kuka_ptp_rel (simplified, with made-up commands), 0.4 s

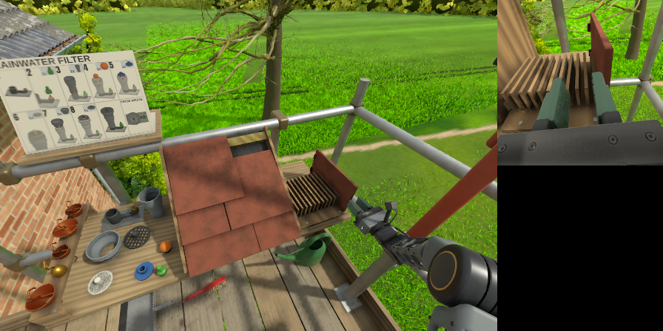R joints -19 58 88 -58 -70 22, 593 340 136, 32 95 -1, 94 -31 9, 30. Torso joints 493. Base. Head 52 42. Camera -8 232 737, 46 58 -67, 78 -62 0

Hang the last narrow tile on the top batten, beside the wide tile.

PTP_REL {A1 -1.39, A2 7.43, A3 -15.91, A4 -1.91, A5 5.23, A6 12.11}
